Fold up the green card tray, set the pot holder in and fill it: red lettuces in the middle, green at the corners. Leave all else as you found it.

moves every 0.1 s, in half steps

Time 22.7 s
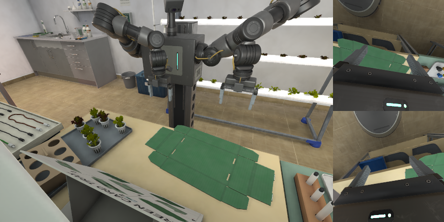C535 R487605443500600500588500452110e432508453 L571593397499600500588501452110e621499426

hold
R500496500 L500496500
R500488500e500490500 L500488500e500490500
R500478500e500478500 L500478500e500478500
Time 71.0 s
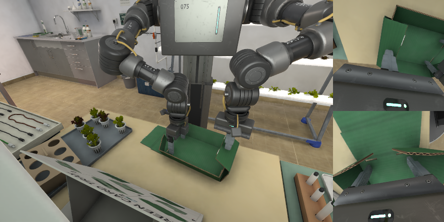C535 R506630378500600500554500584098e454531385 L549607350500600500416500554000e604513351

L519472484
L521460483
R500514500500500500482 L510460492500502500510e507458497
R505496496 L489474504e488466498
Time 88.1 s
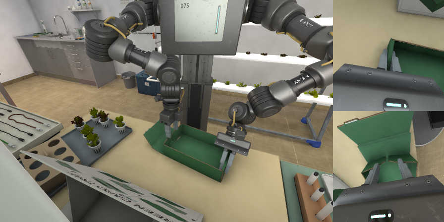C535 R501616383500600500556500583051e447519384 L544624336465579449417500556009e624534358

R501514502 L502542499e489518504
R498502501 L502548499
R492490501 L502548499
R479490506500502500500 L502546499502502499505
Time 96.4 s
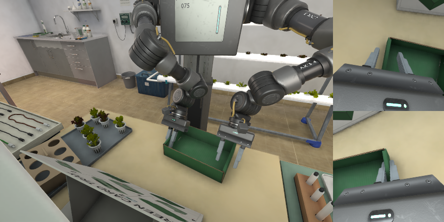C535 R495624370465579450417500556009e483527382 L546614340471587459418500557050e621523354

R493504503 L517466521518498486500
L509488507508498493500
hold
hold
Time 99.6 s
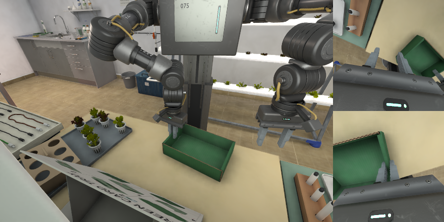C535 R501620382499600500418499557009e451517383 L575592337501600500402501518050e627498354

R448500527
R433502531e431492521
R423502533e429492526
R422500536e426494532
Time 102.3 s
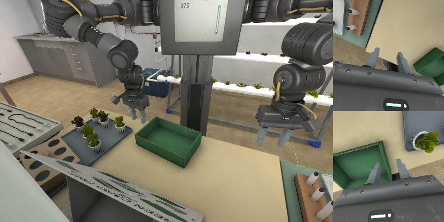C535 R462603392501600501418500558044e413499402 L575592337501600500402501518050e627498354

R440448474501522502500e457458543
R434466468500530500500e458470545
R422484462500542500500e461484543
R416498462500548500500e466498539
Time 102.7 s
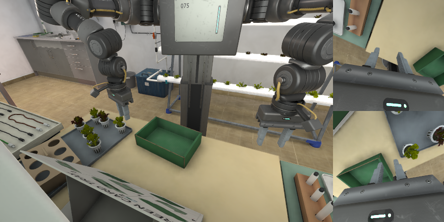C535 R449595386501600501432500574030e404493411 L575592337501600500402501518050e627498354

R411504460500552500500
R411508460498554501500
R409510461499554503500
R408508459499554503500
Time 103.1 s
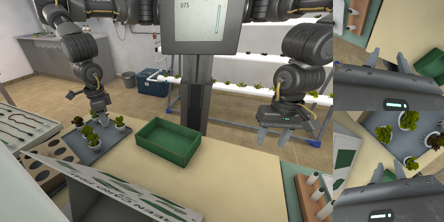C535 R430596377501600500466500594030e398495418 L575592337501600500402501518050e627498354

R410506458500554500500
R410508458500554500500
R413508460499554503500
R410508458499554503500
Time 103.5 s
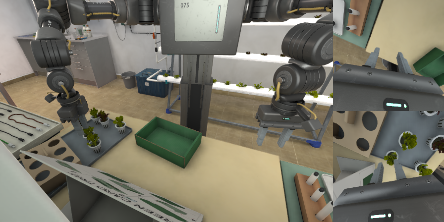C535 R410598369500600500505500600030e397498420 L575592337501600500402501518050e627498354

R410508458498554501500e511514485
R410508458498554501500e516518476
R410506458499554503500e525522466
R413506460499552503500
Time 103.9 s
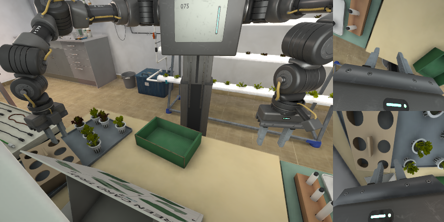C535 R391599360500600500544500590030e400502415 L575591337501600500402501518050e627498354

R426508467501544502500
R441506472500536500500
R465504482498522501500
R484500491499510503500
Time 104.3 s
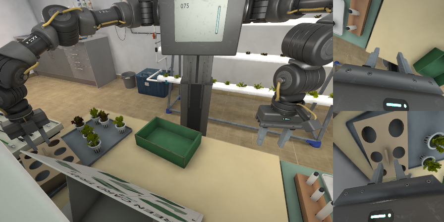C535 R379601354500600500565500576030e409509406 L575592337501600500402501518050e627498354

hold
L501498502
hold
hold
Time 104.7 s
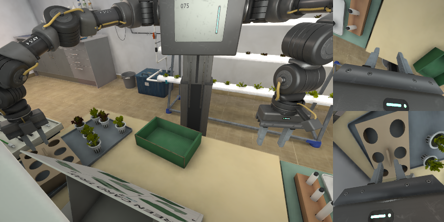C535 R378601354499600500567501575030e409510405 L575592337501600500402501518050e627498354

R500516500500500500496
R501530502
R501546504
R501552502
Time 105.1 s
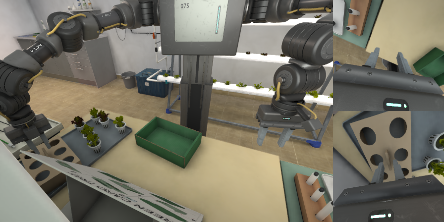C535 R378608354500600500567500575026e411514404 L575592337501600500402501518050e628498354

R499548503500500500496
R500536500
R500520500500500500496
hold
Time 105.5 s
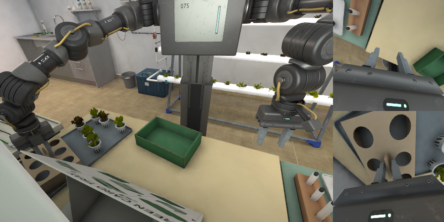C535 R378614354500600500567500575018e414521402 L575592337501600500402501518050e628498354

hold
R500500500500500500496
hold
R500500500500500500496
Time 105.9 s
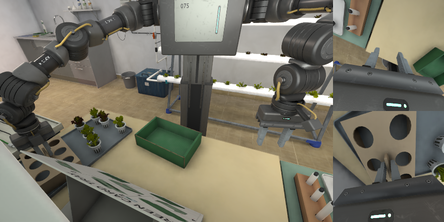C535 R378614354500600500566500575010e415522402 L575592337501600500402501518050e628498354

hold
R500498500500500500497
hold
hold
hold
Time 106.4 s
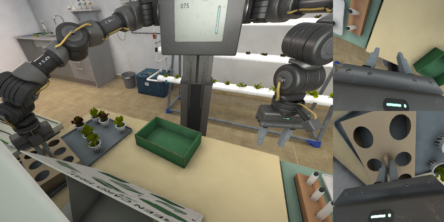C535 R378614354500600500566500575007e415522402 L575592337501600500402501518050e628498354

R501500502500500500497
R501496502
R501474502
R501446502
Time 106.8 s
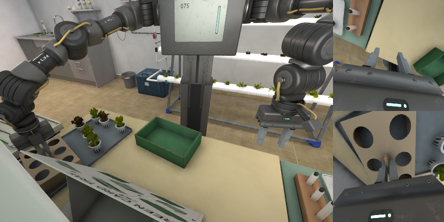C535 R378613355500600500567500575007e414520403 L575592337501600500402501518050e628498354

R501418502
R501400504
R505396507
R511404511
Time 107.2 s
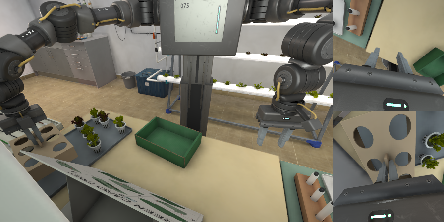C535 R379594355500600500566500575007e406504408 L575592337501600500402501518050e627498354

R528426521e462436545
R546452535500498500500e458448556
R565476549
R579490559499496498500
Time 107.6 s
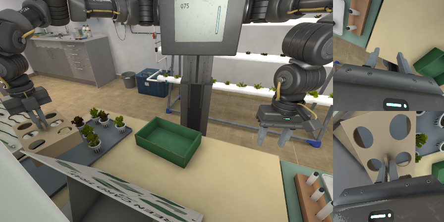C535 R387582362499600500566501575007e397493419 L575592337501600500402501518050e628498354

R586500565501496497500
R588500558501496497500
R592502547502496499500e486494525
R598502534502496499500e501482502
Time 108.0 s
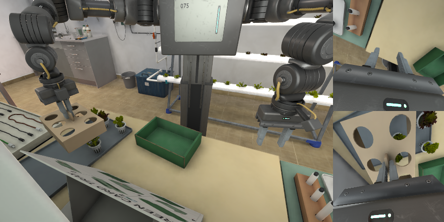C535 R406582374499600499564501577007e391493429 L575592337501600500402501518050e627498354

R603502521501496497500e512482482
R606502512501496497500e523488465
R608504506502496499500
R606504507502496499500
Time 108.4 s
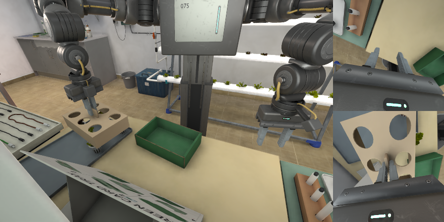C535 R427582377499600499562501579007e396490423 L575592337501600500402501518050e627498354

R608502506
R608502506499496498500
R605502505e552496441
R605502505502496499500
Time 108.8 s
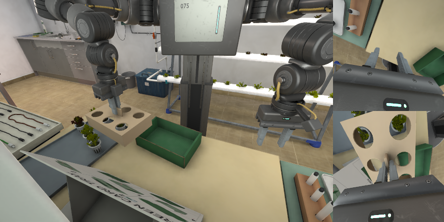C535 R450583378500600499560501580007e405490411 L575592337501600500402501518050e627498354

R604500506502496499500
R605504505
R603514504500496500500
R601524505500496500500
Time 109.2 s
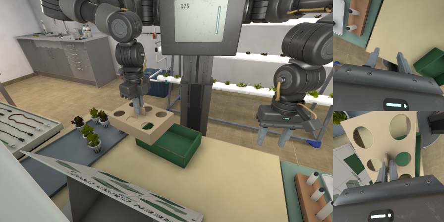C535 R472584379499600500558500582007e420491397 L575592337501600500402501518050e627498354

R597536504e584526445
R591542502499498498500e582530452
R579540503
R561530501499498498500
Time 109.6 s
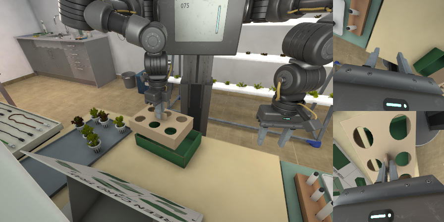C535 R491592379500600500556500583007e437497387 L576592337501600500402501518050e627498354

R536518503
R515506500
hold
hold
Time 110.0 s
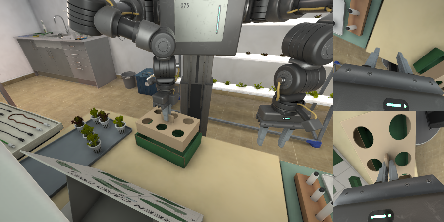C535 R496595380500600500556500583007e441500385 L575592337501600500402501518050e627498354

hold
hold
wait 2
R499498503
hold
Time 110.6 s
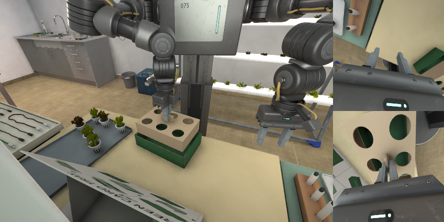C535 R496595380500600500556500583007e441500385 L575592337501600500402501518050e627498354

hold
hold
R500512500501500502500
R500524500
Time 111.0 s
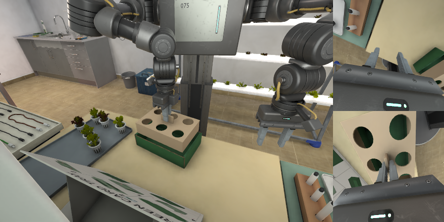C535 R496596380500600500556500583007e441500385 L575592337501600500402501518050e627498354

R500532500
R498534501
R498540501
R500544500
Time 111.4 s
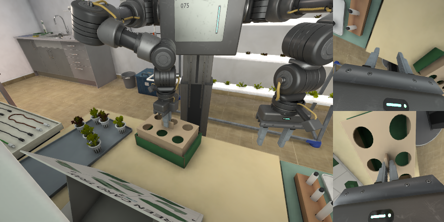C535 R496604380500600500556500583007e442507384 L575592337501600500402501518050e627498354

R500548500
R500544500
R500536500
R501524502
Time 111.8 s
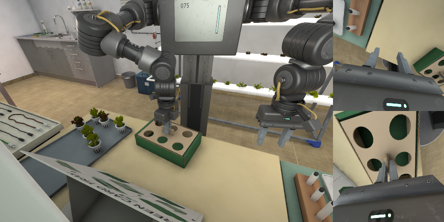C535 R496613380499600500556500583007e443514385 L575592337501600500402501518050e627498354

R501514502
R501510502e504500499
hold
hold
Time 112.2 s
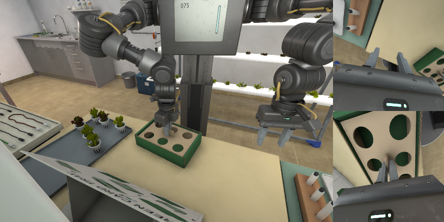C535 R496615380500600500556500583007e444515385 L575592337501600500402501518050e627498354

hold
R500500500500500500523
hold
hold
hold
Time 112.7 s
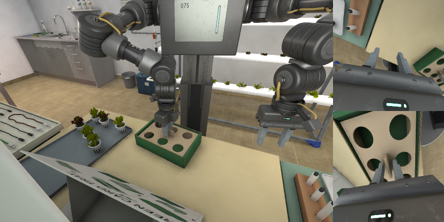C535 R496615380500600500556500583030e444515385 L575592337501600500402501518050e627498354

hold
hold
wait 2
R500472500
R496446501500498500540
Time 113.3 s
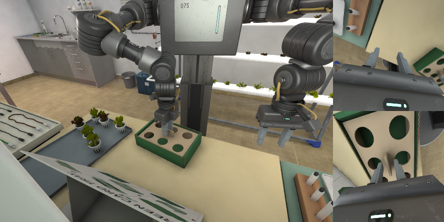C535 R496611380500600500556500583030e443514385 L575592337501600500402501518050e627498354

R479436506500494500540
R457444517500490500540
R429464528500484500533
R407486537500478500500
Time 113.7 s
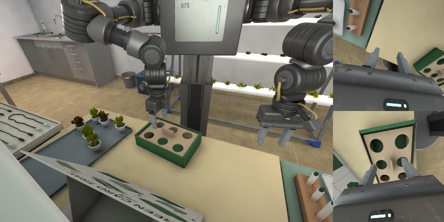C535 R485601384500600500548500588074e434505388 L576592337501600500402501518050e627498354

R395498540502476499500e405486553
R397498539502476499500
R400498540501476502500
R400498540501476502500
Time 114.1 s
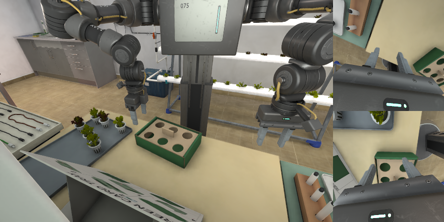C535 R463601393500600500531500595074e414503401 L575592337501600500402501518050e627498354

R400496540500476500500
R398496541500476500500
R398498541500476500500e425492599
R398498541500474500500e432490605
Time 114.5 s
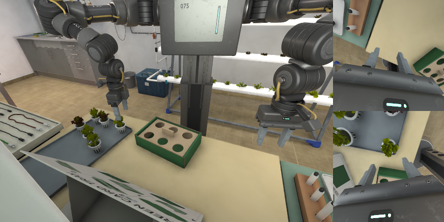C535 R441600401500600500514500599074e396501421 L575592337501600500402501518050e628498354

R400498540501474502500e438492609
R400496540501476502500e449496609
R398498541501476502500e455498613
R399498538500476500500
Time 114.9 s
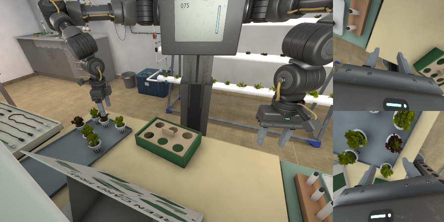C535 R420600410500600500496500600074e384501444 L575592337501600500402501518050e628498354

R414498532500478500500
R435498526501484502500
R461498516501490502500
R483498505
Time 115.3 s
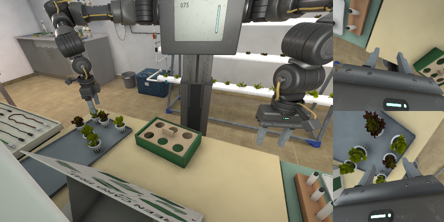C535 R408599415500600500485500599074e381501459 L575592337501600500402501518050e627498354

hold
R500500500
hold
hold
